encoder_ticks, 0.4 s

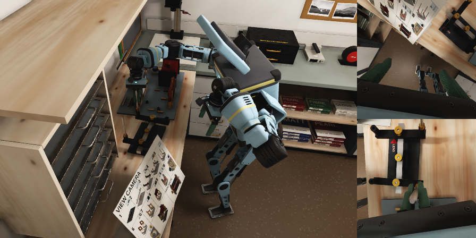R joints 110 28 -86 72 104 -79 -36, 594 -117 208, 6 37 -93, 98 -18 0, 9. L joints 143 68 -83 132 115 -104 67, 317 289 352, 26 0 -97, 0 -100 0, 110. Torso joints 479. Base. Camera 637 1103 1175, -17 -71 -68, -98 20 3
3305,2372,1073,2872,3234,1146,1639,9,3677,2827,1105,3552,3355,862,2814,110,479,0,0,2048

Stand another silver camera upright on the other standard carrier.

3300,2373,1072,2873,3232,1151,1638,7,3677,2827,1105,3552,3355,862,2814,110,479,0,0,2048
